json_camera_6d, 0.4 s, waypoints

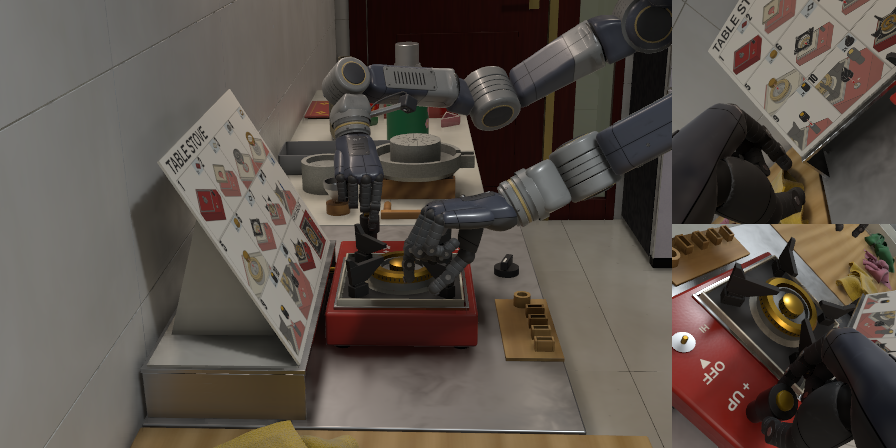R 56 -9 1482, 4 94 33, 14 33 -94, 16, tips 15 25 124, 15 67 125, 7 44 66, -10 41 58, -21 40 53. L 109 68 1115, -42 90 14, 91 42 3, 9, tips 15 -30 125, 15 -64 126, 7 -44 74, -10 -40 66, -22 -39 59. Base. Camera 605, -3 -94 -34
{"right": {"position": [0.056, -0.009, 1.482], "rotation": [0.990, -0.086, 0.114, 0.136, 0.326, -0.935], "gripper": 0.016, "thumb": [0.015, 0.025, 0.124], "index": [0.015, 0.067, 0.125], "middle": [0.007, 0.044, 0.066], "ring": [-0.010, 0.041, 0.058], "little": [-0.021, 0.040, 0.053]}, "left": {"position": [0.109, 0.068, 1.115], "rotation": [0.034, -0.140, 0.990, 0.908, 0.419, 0.028], "gripper": 0.009, "thumb": [0.015, -0.030, 0.125], "index": [0.015, -0.064, 0.126], "middle": [0.007, -0.044, 0.074], "ring": [-0.010, -0.040, 0.066], "little": [-0.022, -0.039, 0.059]}, "base": [0.000, 0.000, 0.000]}

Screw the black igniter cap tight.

{"right": {"position": [0.056, -0.009, 1.482], "rotation": [0.780, 0.190, -0.597, -0.625, 0.282, -0.728], "gripper": 0.001, "thumb": [0.016, 0.038, 0.121], "index": [0.017, 0.054, 0.121], "middle": [0.007, 0.044, 0.063], "ring": [-0.010, 0.041, 0.058], "little": [-0.021, 0.041, 0.052]}, "left": {"position": [0.109, 0.068, 1.115], "rotation": [0.034, -0.140, 0.990, 0.908, 0.418, 0.028], "gripper": 0.010, "thumb": [0.015, -0.029, 0.125], "index": [0.015, -0.064, 0.126], "middle": [0.006, -0.044, 0.074], "ring": [-0.010, -0.040, 0.066], "little": [-0.021, -0.039, 0.059]}, "base": [0.000, 0.001, 0.000]}
